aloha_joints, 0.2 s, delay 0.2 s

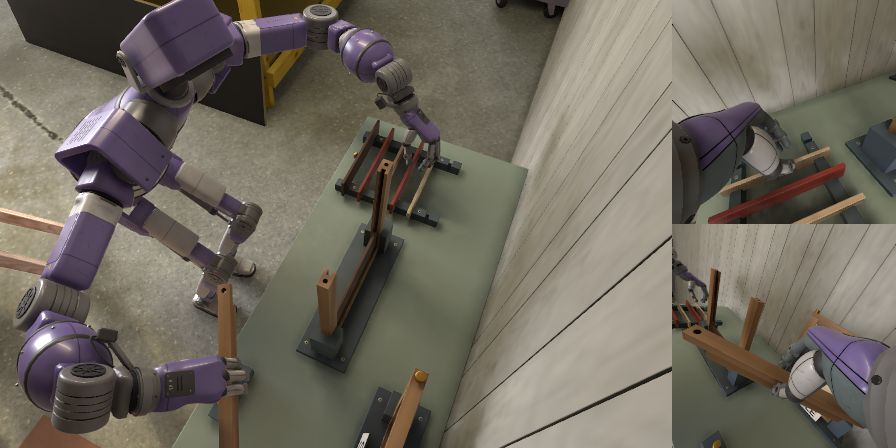R joints 67 81 6 74 111 -88 -29, 473 -500 1028, 14 31 -94, 89 39 26, 18, tips 16 29 125, 22 62 126, 4 62 125, -13 64 121. L joints 112 50 -74 90 75 -52 40, 652 163 866, 0 -37 -93, -99 11 -5, 18, tips 15 -31 124, 21 -64 126, 4 -64 125, -13 -64 122. Torso joints 289. Base. Camera 713 -639 1818, -17 50 -85, 95 32 0
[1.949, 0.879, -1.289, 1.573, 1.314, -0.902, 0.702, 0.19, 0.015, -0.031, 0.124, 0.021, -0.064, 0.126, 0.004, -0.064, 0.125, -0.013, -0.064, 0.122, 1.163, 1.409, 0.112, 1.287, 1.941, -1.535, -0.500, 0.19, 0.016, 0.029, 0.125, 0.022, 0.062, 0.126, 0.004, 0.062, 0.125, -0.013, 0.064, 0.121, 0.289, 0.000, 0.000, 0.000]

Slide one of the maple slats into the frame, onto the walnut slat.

[1.844, 0.822, -1.277, 1.361, 1.370, -0.786, 0.496, 0.19, 0.015, -0.031, 0.124, 0.021, -0.064, 0.126, 0.004, -0.064, 0.126, -0.012, -0.064, 0.122, 1.162, 1.410, 0.113, 1.288, 1.942, -1.536, -0.500, 0.03, 0.016, 0.042, 0.121, 0.021, 0.055, 0.124, 0.005, 0.056, 0.123, -0.013, 0.064, 0.121, 0.289, 0.000, 0.000, 0.000]
